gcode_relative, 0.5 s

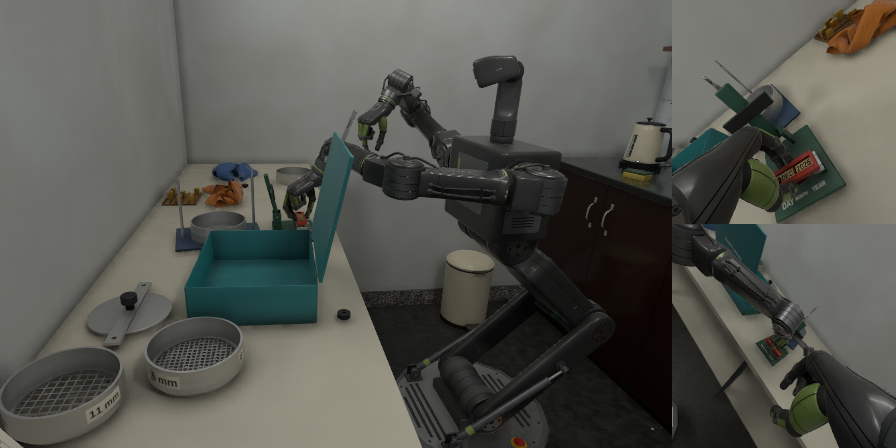R 312 -248 235, 1 -1 -100, 94 33 0, 13, tips 15 27 124, 15 67 126, 7 43 74, -10 40 66, -22 39 60. L 551 -156 51, -1 0 -100, -100 1 1, 22, tips 15 -27 124, 25 -64 126, 7 -65 125, -10 -43 56, -22 -42 51. Base. Camera 713 1080 477, -20 -92 -34, -98 21 3

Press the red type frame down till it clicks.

T1 G91 G1 X-0.4 Y-0.1 Z0.1 A0.0 B0.0 C0.0 S13.6
T2 G91 G1 X-0.2 Y-0.3 Z-8.2 A0.0 B0.0 C0.0 S6.8
